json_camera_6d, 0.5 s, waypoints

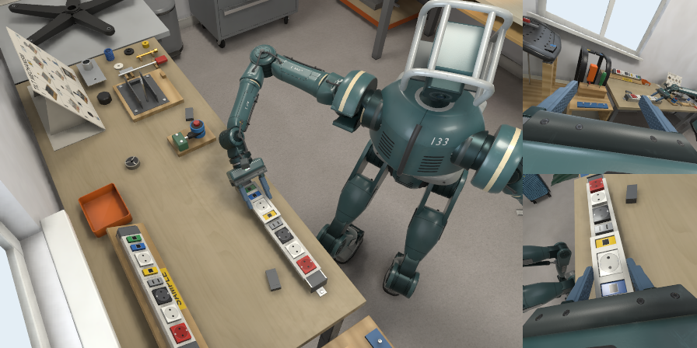R -7 81 1316, 40 90 16, -85 43 -31, 58. L 648 249 879, -98 21 -5, -21 -85 48, 110. Base. Camera 1893, -2 -62 -78
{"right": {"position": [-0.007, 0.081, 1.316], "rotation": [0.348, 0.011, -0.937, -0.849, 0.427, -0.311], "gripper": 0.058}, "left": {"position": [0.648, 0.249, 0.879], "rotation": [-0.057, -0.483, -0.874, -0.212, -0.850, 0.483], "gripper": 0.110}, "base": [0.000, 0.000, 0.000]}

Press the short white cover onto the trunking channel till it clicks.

{"right": {"position": [-0.007, 0.088, 1.324], "rotation": [0.350, 0.013, -0.937, -0.850, 0.425, -0.311], "gripper": 0.052}, "left": {"position": [0.648, 0.249, 0.879], "rotation": [-0.056, -0.483, -0.874, -0.212, -0.850, 0.483], "gripper": 0.110}, "base": [0.000, 0.000, 0.001]}
